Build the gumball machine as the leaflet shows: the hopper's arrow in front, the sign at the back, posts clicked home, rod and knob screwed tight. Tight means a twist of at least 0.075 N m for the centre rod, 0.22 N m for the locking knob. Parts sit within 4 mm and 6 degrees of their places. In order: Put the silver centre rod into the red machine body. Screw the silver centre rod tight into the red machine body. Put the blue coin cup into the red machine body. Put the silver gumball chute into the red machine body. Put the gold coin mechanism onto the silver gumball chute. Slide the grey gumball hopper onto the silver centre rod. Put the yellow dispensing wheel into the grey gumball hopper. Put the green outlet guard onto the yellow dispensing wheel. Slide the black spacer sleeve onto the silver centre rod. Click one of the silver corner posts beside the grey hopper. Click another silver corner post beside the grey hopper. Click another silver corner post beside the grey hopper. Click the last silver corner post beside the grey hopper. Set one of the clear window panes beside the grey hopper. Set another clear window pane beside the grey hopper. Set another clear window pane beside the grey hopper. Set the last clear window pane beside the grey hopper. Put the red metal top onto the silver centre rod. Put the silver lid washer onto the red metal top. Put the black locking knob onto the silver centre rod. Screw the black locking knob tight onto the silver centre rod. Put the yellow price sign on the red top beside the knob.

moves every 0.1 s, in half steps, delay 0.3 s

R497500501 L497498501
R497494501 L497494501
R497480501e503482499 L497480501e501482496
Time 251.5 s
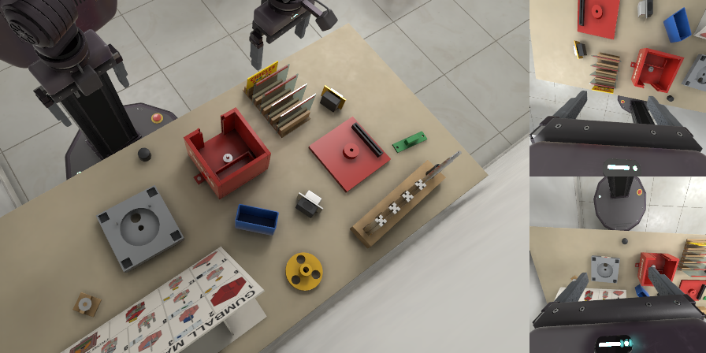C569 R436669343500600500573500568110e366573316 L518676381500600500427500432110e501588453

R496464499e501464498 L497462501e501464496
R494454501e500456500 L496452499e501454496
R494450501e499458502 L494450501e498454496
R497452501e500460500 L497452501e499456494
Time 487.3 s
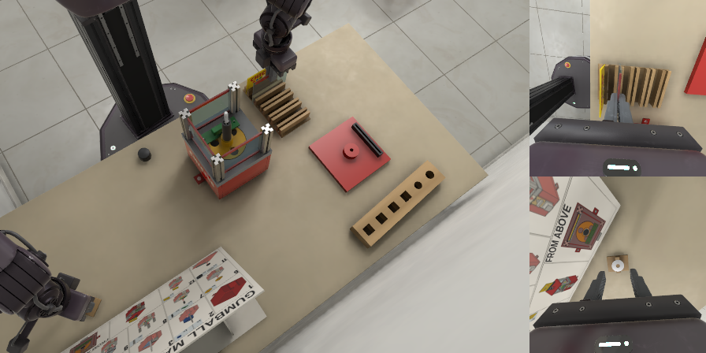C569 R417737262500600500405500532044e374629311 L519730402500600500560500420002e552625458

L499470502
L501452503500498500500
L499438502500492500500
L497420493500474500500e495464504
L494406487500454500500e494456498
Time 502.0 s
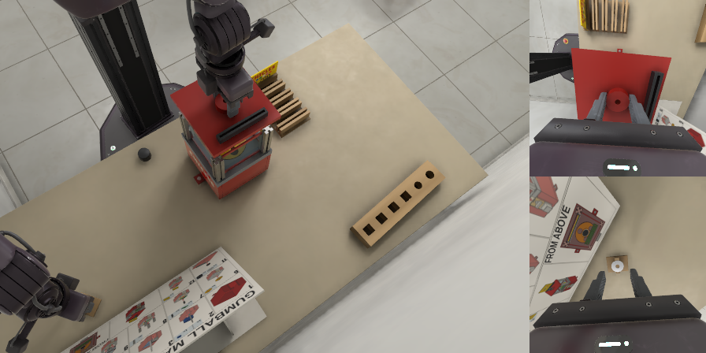C569 R417737262500600500405500532044e374629311 L492681351500600500558500419039e526589415

L498508503
L501520503
L503522502
L503516502
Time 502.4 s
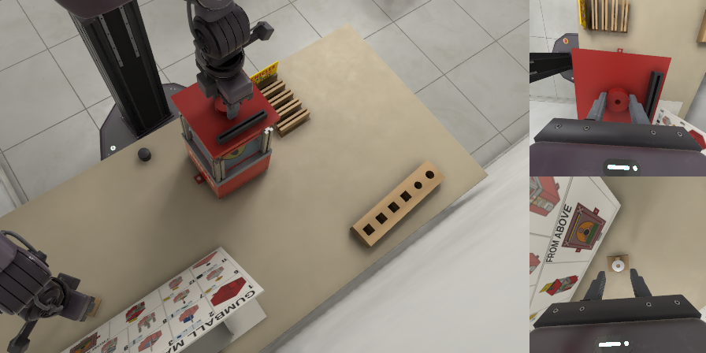C569 R417737262500600500405500532044e374629311 L492681351500600500558500418039e526589414

L501508506
hold
hold
hold
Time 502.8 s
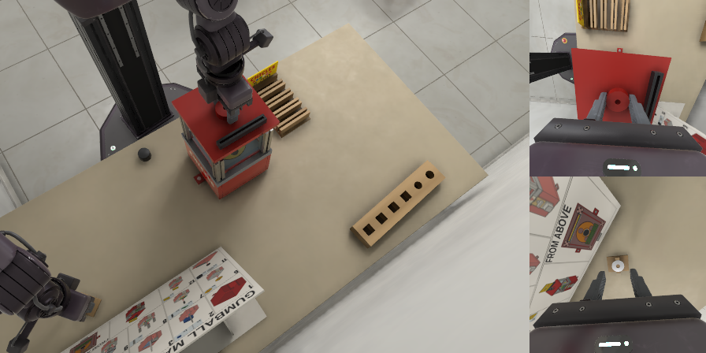C569 R417737262500600500405500532044e374629311 L493686351500600501558500418039e526591413

hold
L501498503
L502498501
hold
L501498503
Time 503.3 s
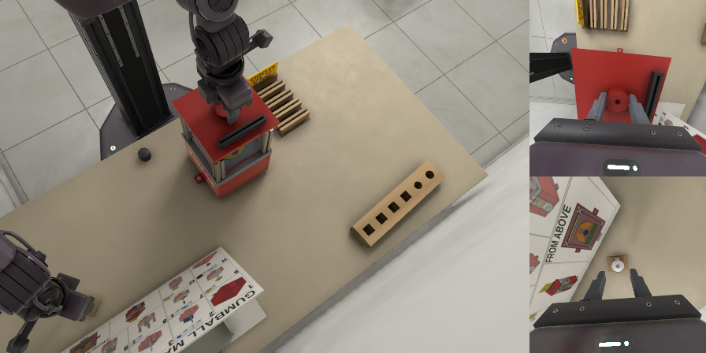C569 R417737262500600500405500532044e374629311 L492686351500600500558500419039e526591413

hold
hold
L499512504
L498524503
L498526503
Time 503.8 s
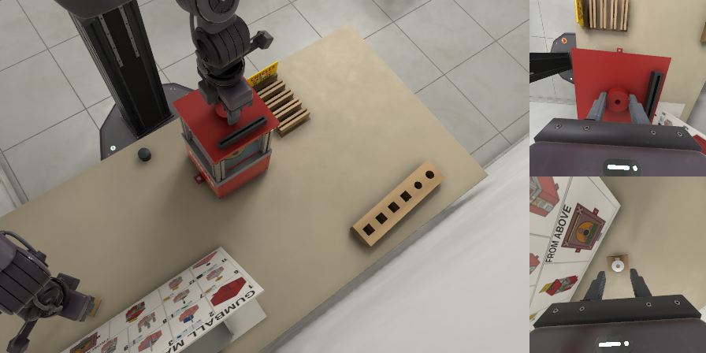C569 R417737262500600500405500532044e374629311 L493687351500600501558500419039e526591413

L501520503
L501516503
L499512504
L499506504
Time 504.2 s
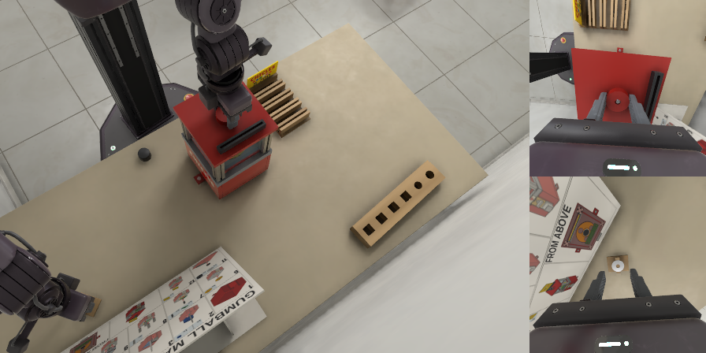C569 R417737262500600500405500532044e374629311 L492692351500600501558500419039e527594411

hold
hold
L501500503500500500511
hold
hold
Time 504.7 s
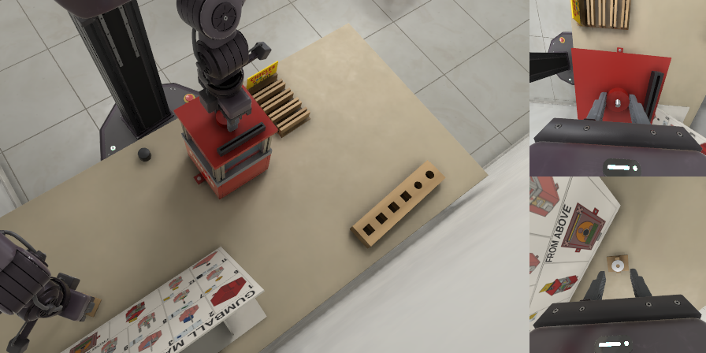C569 R417737262500600500405500532044e374629311 L492694351500600500558500419039e527595411

hold
hold
hold
hold
hold
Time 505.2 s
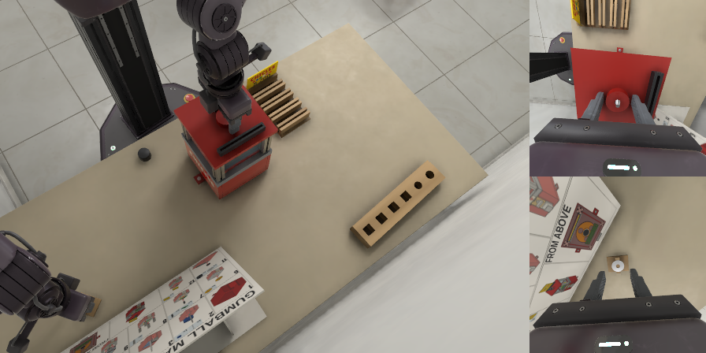C569 R417737262500600500405500532044e374629311 L492694351500600501558500419050e527595411

L501484503
L501470506500500500484
L507458519
R501500503 L513454538
R499508504 L526472565
R498520503 L537496592502498501500e541494568
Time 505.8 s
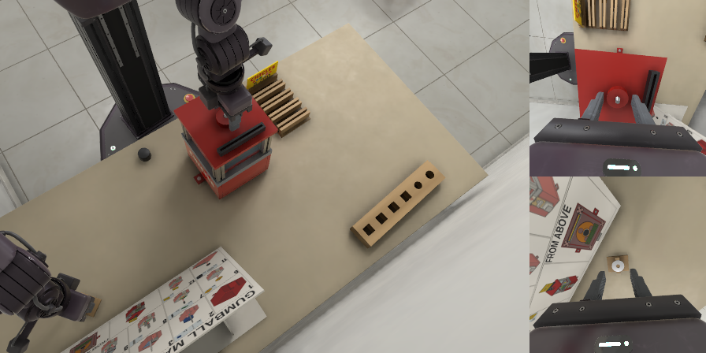C569 R417737262500600500405500532044e374629311 L493689352500600501558500419050e527592413

R499534502 L542514600502498504500e544504575
R499542502 L541522597502500504500
R499536502 L539528596505500503500
R499522502500500500460 L538530595
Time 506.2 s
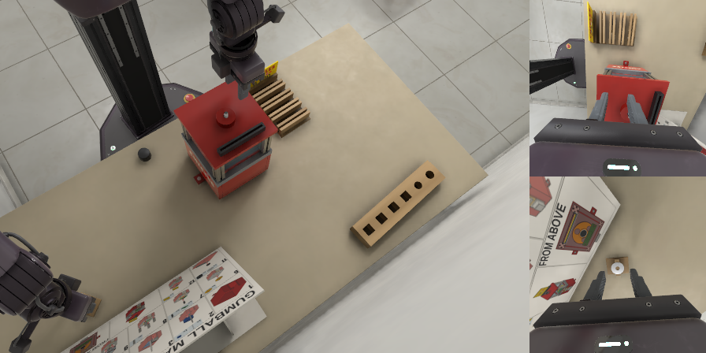C569 R417742262500600500405500532044e376631311 L500686369499600501559501419034e536590430

R498508503500500500460 L536536594503498502500
R499500504498500499460 L536544591503498502500
L531560583503500502500e519536558
R501498503500500500471 L527572571503500502500e519550544
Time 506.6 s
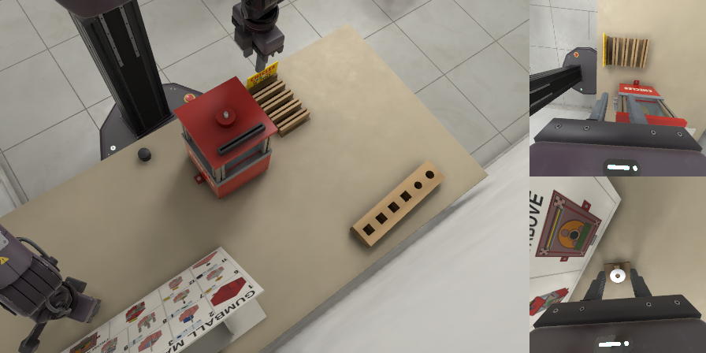C569 R416748262500600500405500532044e378635310 L509694390497600503559504419034e545596448

L522582550e521570526
L514586533503498499500e521576509
L505570518e516564498
L500546507500500500500e507548493
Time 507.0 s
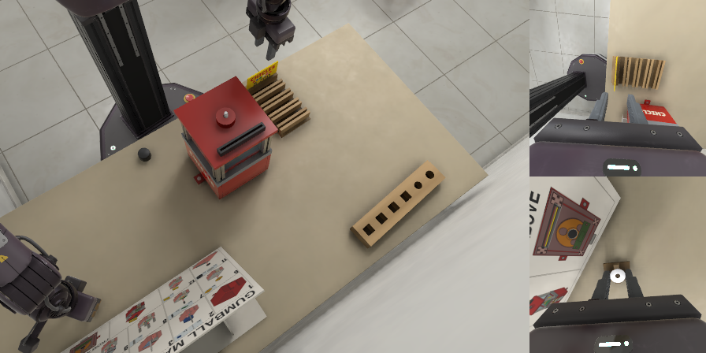C569 R417748262500600500405500532027e378635310 L514709405495600505559507420034e549608460

L499522502
L499506502
hold
hold
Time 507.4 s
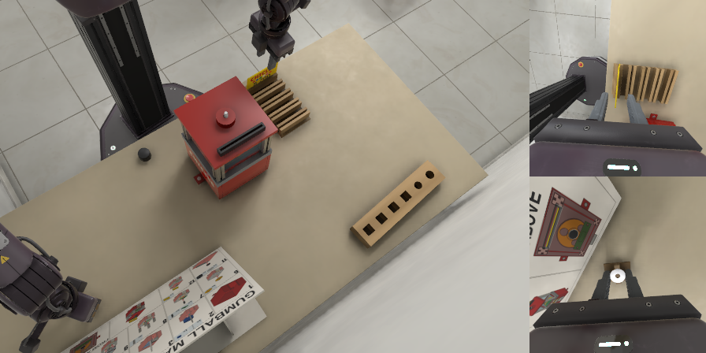C569 R417748262500600500405500532027e378635310 L515721407495600506560508420034e551619460

hold
hold
hold
L497498501
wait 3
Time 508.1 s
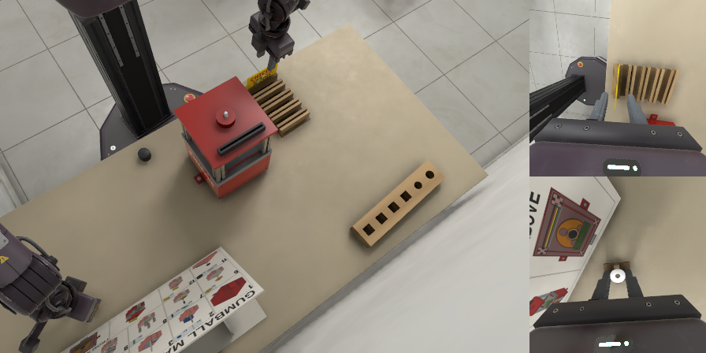C569 R417748262500600500405500532027e378635310 L515721407495600506560508420034e551618460

R501480503
R503462507
R512440518
R526422534500502500500
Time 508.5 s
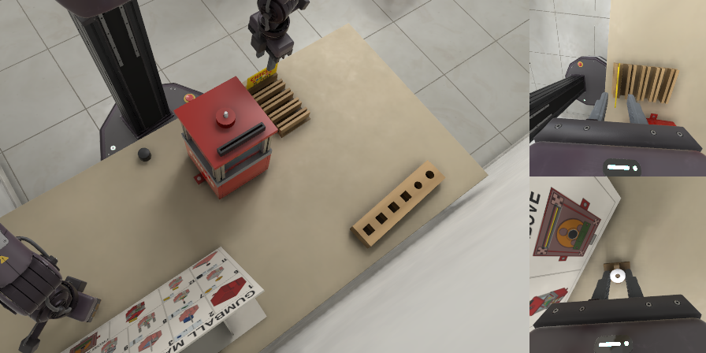C569 R417747262500600500405500532027e377634310 L515721407495600506560508420034e551618460

R540420551e483462503
R552428563500502500500e496464502
R559438570502502501500e503476499
R561446574502502501500e511484498
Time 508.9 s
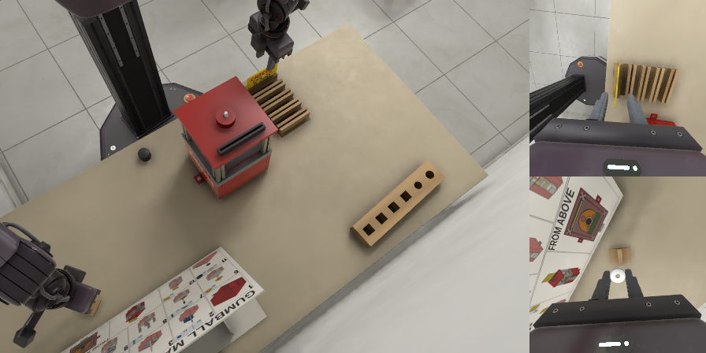C569 R422732269501600500405501532027e371627312 L515721407495600506560508420034e551618460

R564450577500504500500e519484496
R564450577e532482495
R564452577502502501500
R564452577503502499500e542474494
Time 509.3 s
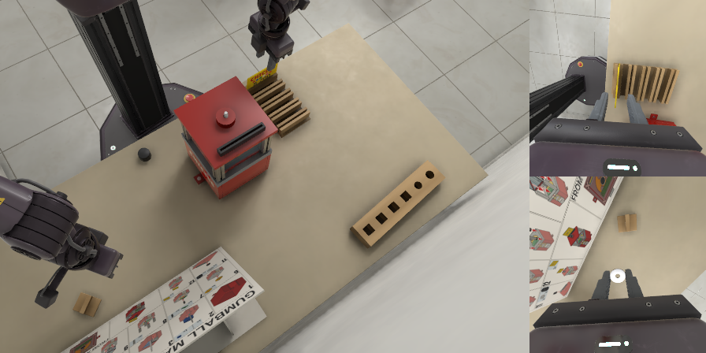C569 R436719284500600499406501535027e372622312 L515721407495600506560508420034e551618459

R566452578501504498500e553464497
R564452577500504500500e558458500
R563452578e563456503
R563452578500502500500e567454508
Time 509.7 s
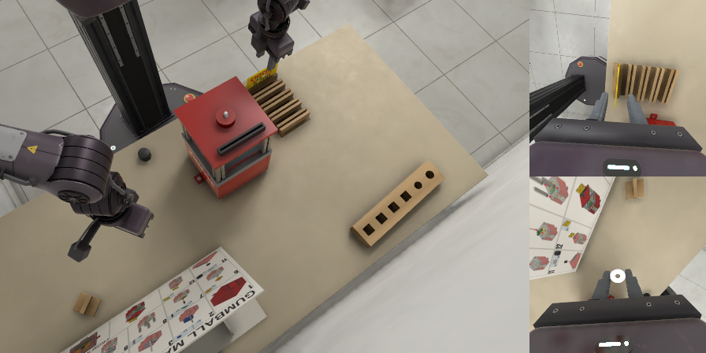C569 R450708301500600500407501537027e381616311 L515721407495600506560508420034e551618460

R563452575500504500500e568454514
R563452575e570452521
R563452575503502499500e570452525
R563452575501504498500e569464527
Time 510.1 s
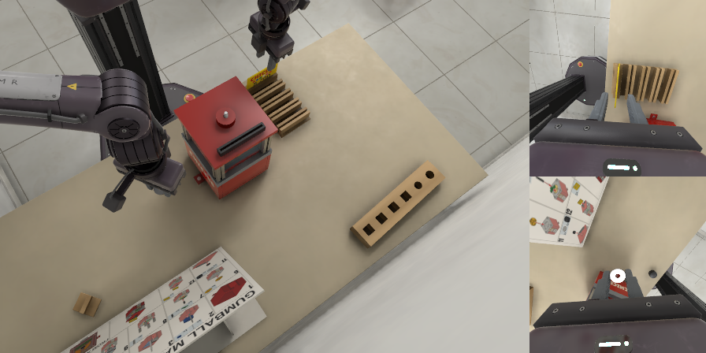C569 R465698318500600499408500539027e395605313 L515721407495600506560508420034e551618460

R563454575e569464534
R562454577500502500500e570460542
R563456575e570470542
R557466569e564484538
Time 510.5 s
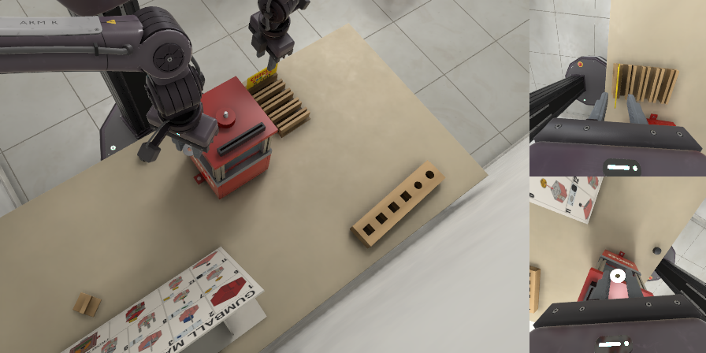C569 R479688335500600500409500541027e409595319 L515721407495600506560508420034e551618460

R540488548e548498525
R520510528e528506512
R506512509501502498500
hold
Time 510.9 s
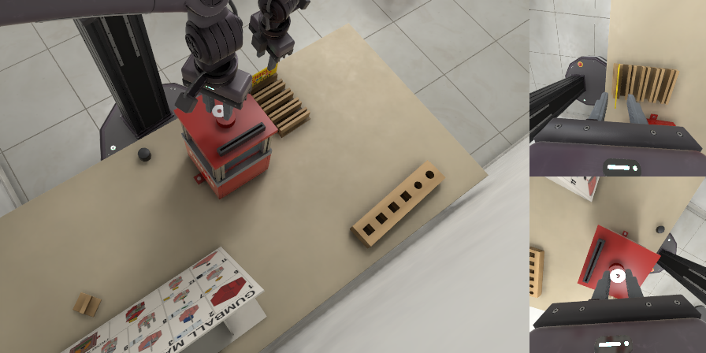C569 R492681350500600499409500541027e423591328 L515721407495600506560508420034e551618459

hold
hold
hold
hold
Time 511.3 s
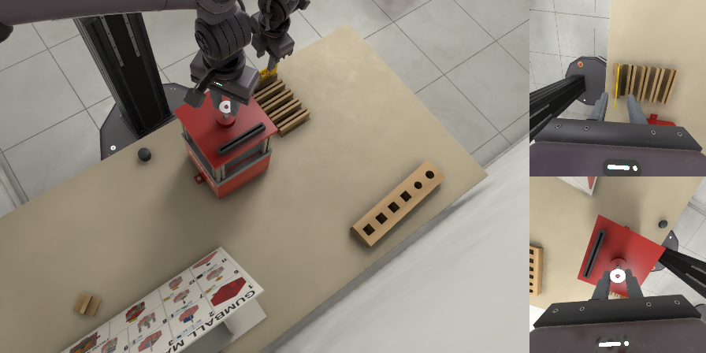C569 R493683351500600500409500542027e424591328 L515721407495600506560508420034e551618459

R494500498
hold
hold
hold
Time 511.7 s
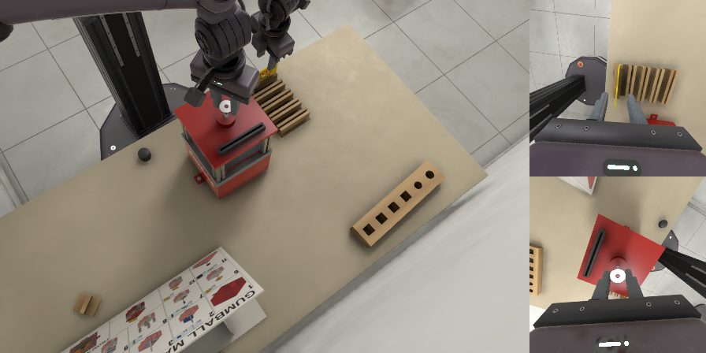C569 R493683351500600500409500542027e424592328 L515721407495600506560508420034e551618460

hold
R496508502
R497516501
R496518499
R496514499
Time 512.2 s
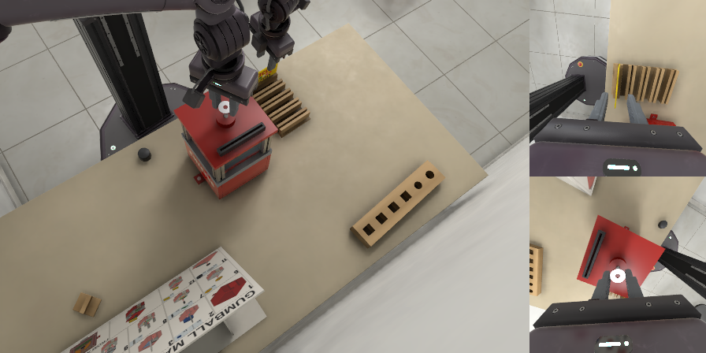C569 R492683351500600500409500542027e424592328 L515721407495600506560508420034e551618460

R497508501
hold
hold
hold
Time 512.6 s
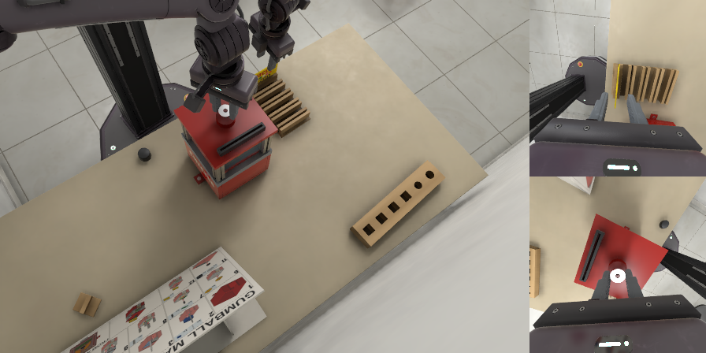C569 R492687351500600500409500542027e425594327 L515721407495600506560508420034e551618460

R496504499
R496508499
R497506501
R497502501
hold
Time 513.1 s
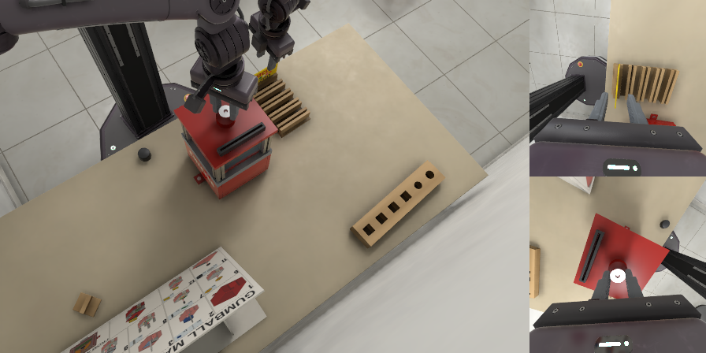C569 R492688351500600500409500542027e425594327 L515721407495600506560508420034e551618460

hold
R497504501
R497510501
R497510501
R497506501
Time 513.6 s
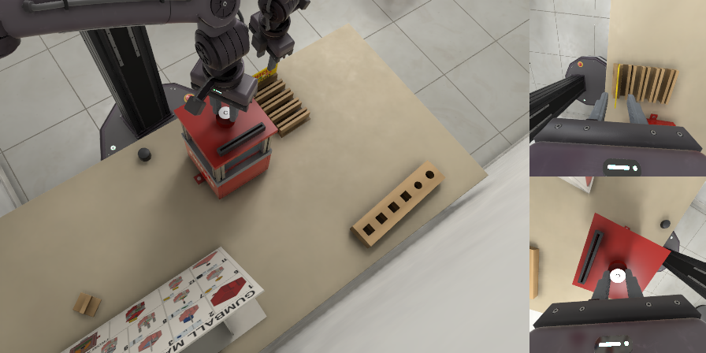C569 R492688351500600500409500542027e425595327 L515721407495600506560508420034e551618460

R497504501
hold
hold
R496502499500500500511
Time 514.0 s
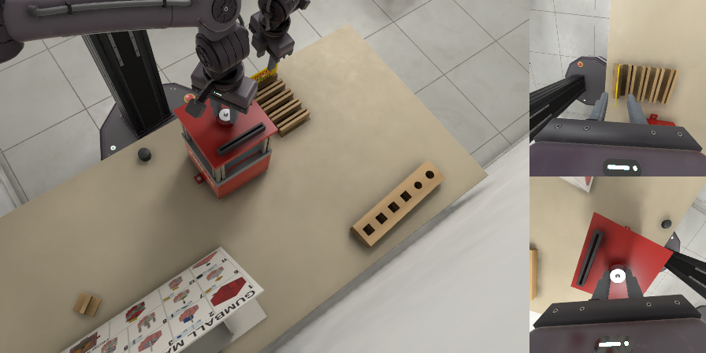C569 R492690351500600500409500542027e426596327 L515721407495600506560508420034e551618460

hold
hold
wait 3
L497498501
hold
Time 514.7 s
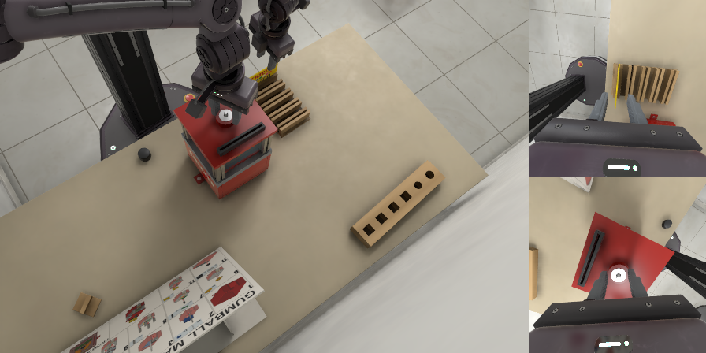C569 R493690350500600500409500542038e426596327 L515721407495600506560508420034e551618459

hold
R494486501500500500510
R493468500
R489442491
R481430478e466454511
R463456451e452456504
R447496428e443486484
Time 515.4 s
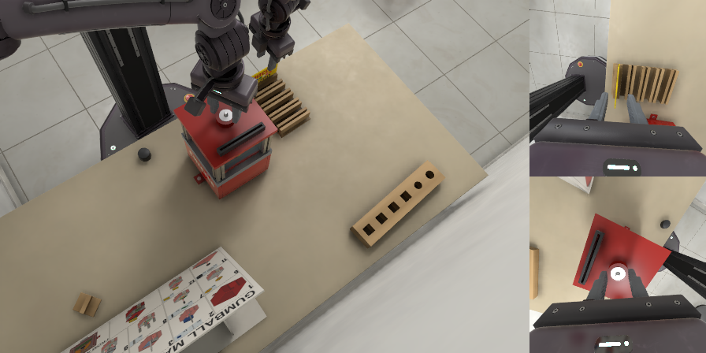C569 R492686350500600500409500542038e423593327 L515721407495600506560508420034e551618460

R440532424e448514470
R437554432e451534462
R435566450
R430572465500494500500
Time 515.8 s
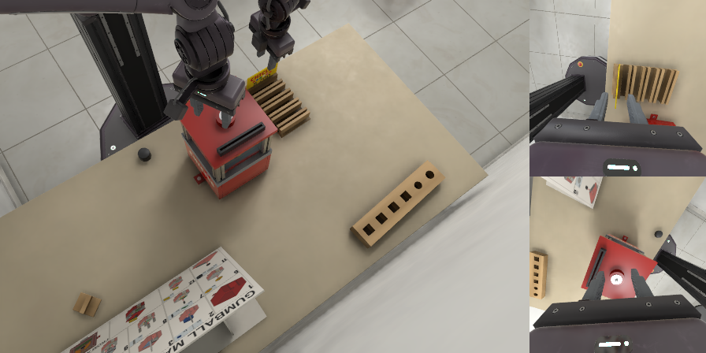C569 R484680338500600500409500542048e411588324 L515721408495600506560508420034e551618459

R427572483500474500500
R430572497500454500500
R438566507498444499500
R446560517498440499500e473540482
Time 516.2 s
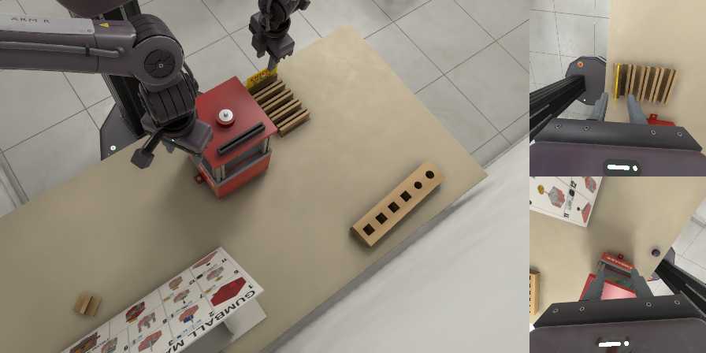C569 R469695327500600501407500538048e400597317 L515721407495600506560508420034e551618460

R452552526500438500500e474548481
R455550532500438500500e478552483
R457546539500440500500e484542487
R459542547500440500500e488542489
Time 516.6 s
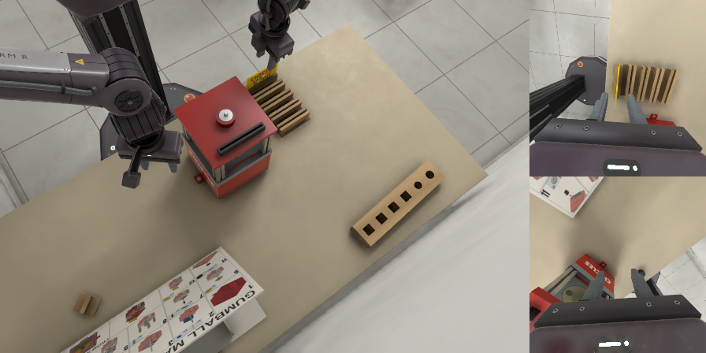C569 R456710330500600500400500495048e392605313 L515721407495600506560508420034e551618460

R462540557498438499500e498542492
R465542563498438499500e504548491
R466548566500444500500e519546493
R467554564500454500500e521552494
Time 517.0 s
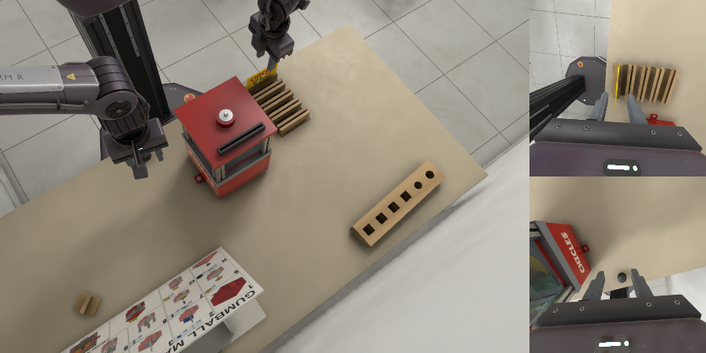C569 R447720339500600500413500450048e390614310 L515721407495600506560508420034e551618460

R477550542500474500500e511558495
R489540517
R495522504
hold
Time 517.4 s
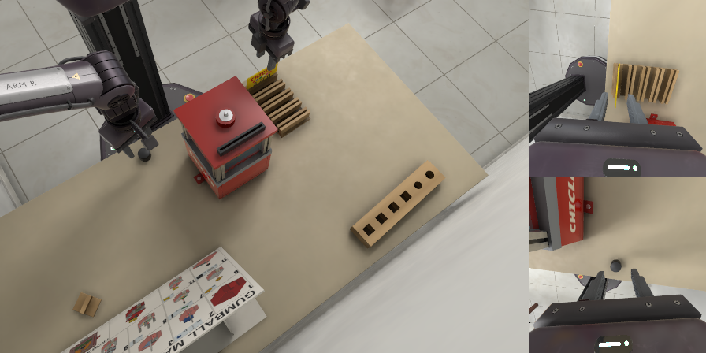C569 R440731352500600500439500421048e393626309 L515721407495600506560508420034e551618460

hold
hold
hold
hold
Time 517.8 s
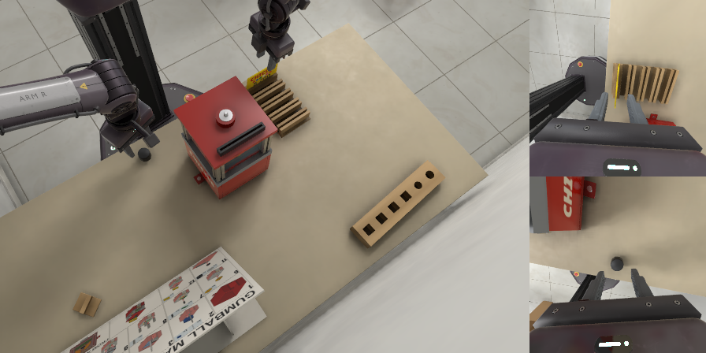C569 R439735353500600500440500420048e393628309 L515721407495600506560508420034e551618459

R502498501
hold
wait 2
R497516501
R497534501
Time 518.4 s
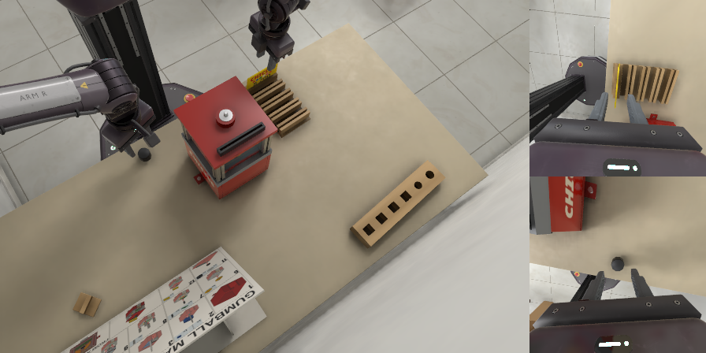C569 R440735353500600500439500420048e393628309 L515721407495600506560508420034e551618459

R499548502
R499554502e496550502
R496546502e492548504
R496532502
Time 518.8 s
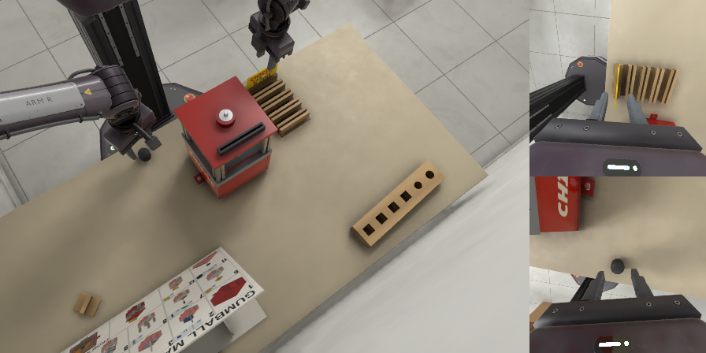C569 R440742353500600500439500420048e395632309 L515721407495600506560508420034e551618459

R500514500
hold
hold
R497498501500498500460
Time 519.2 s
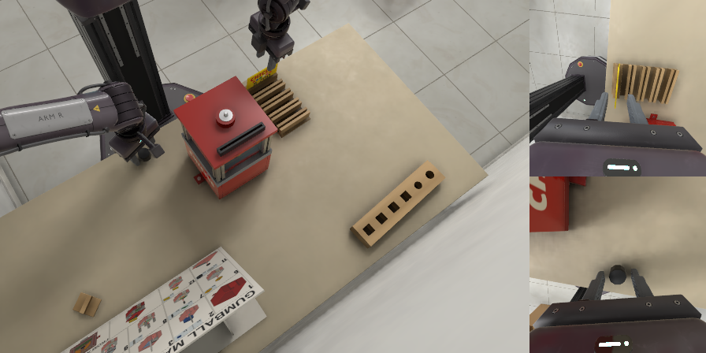C569 R439749353500600500439500420048e394639310 L515721407495600506560508420034e551618460

R497500501500498500460
R499500502500500500460
hold
hold
R497498501500500500461
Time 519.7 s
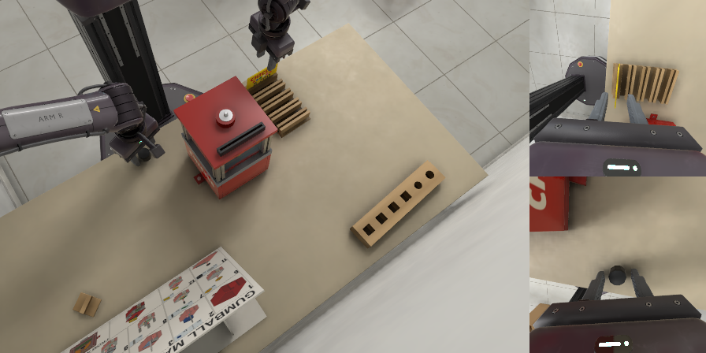C569 R439749353500600500440500420048e394639310 L515721407495600506560508420034e551618460

hold
hold
R499500502
hold
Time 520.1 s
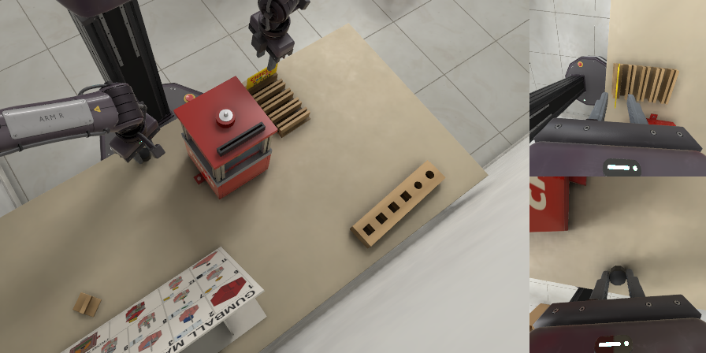C569 R439749353500600500440500420030e394639310 L515721407495600506560508420034e551618460

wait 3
R499482502
R500462500500498500500
R501434496500488500500
R503412492500476500500
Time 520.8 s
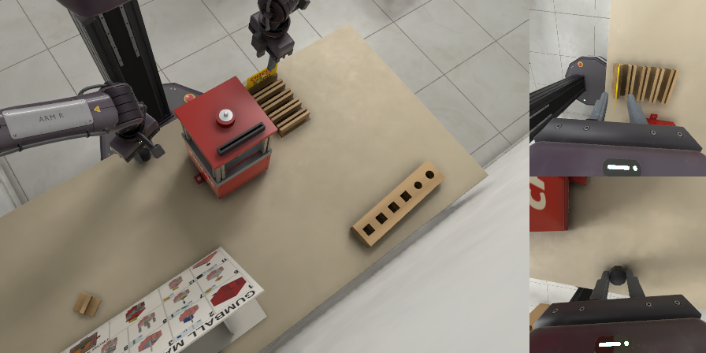C569 R439748353500600500440500420030e394639310 L515721407495600506560508420034e551618460

R508402481500462500500
R514404468500454500500e483434503
R526414450500448500500e482434505
R536426435499444502500
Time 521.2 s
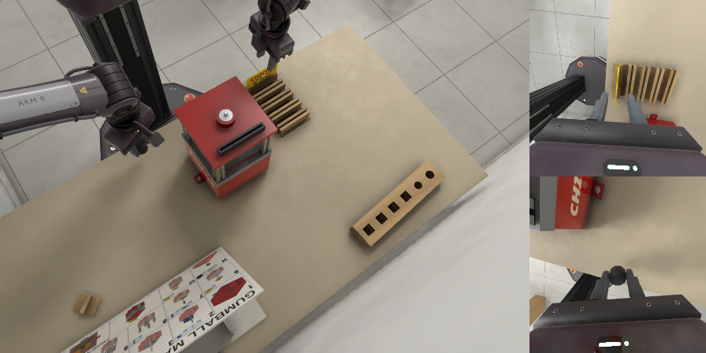C569 R441730351500600500455500411030e389628309 L515721407495600506560508420034e551618460

R546436427499442502500
R552442429500440500500
R560442442500440500500
R568438459500438500500e552448513
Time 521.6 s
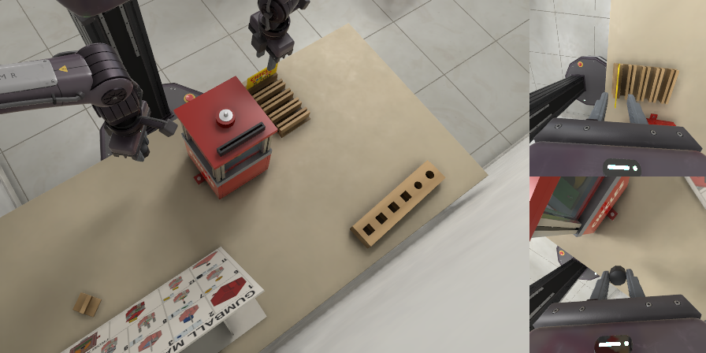C569 R449713337500600500496500400030e387616310 L515721407495600506560508420034e551618460

R574432479500438500500e565434522
R577428496498438499500e567440526
R578430516498440499500
R575434535500442500500
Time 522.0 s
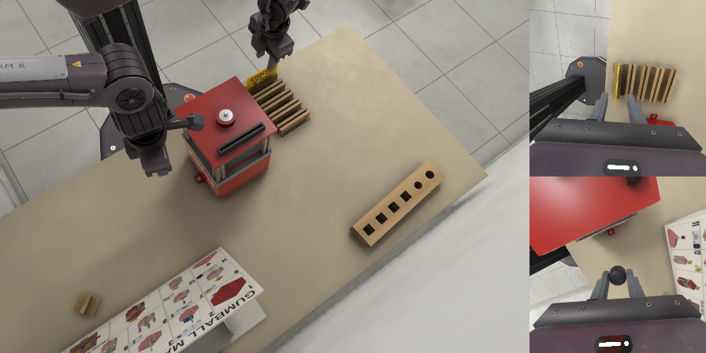C569 R464700328500600501542501409030e396604313 L515721407495600506560508420034e551618460

R568440553500446500500e570446547
R561448567500450500500e565444553
R554456577500458500500
R548466575500466500500
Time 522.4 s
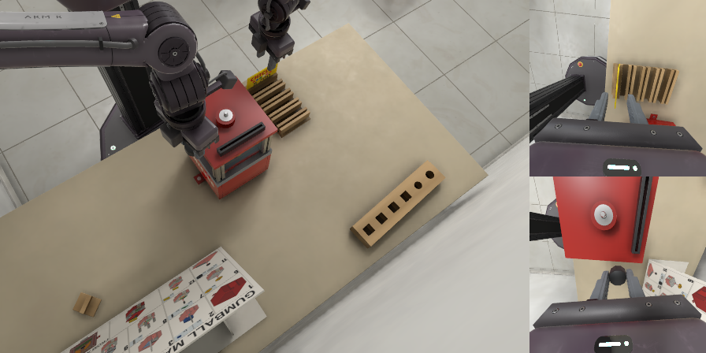C569 R481685335499600500577500436030e411593321 L515721407495600506560508420034e551618460

R532490553501480498500
R516512527501494498500
R503514509
hold
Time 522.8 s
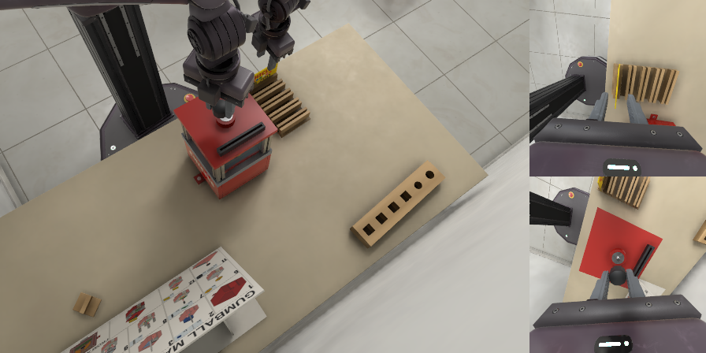C569 R492678350499600499591500458030e422587330 L515721408495600506560508420034e551618460

hold
hold
hold
hold
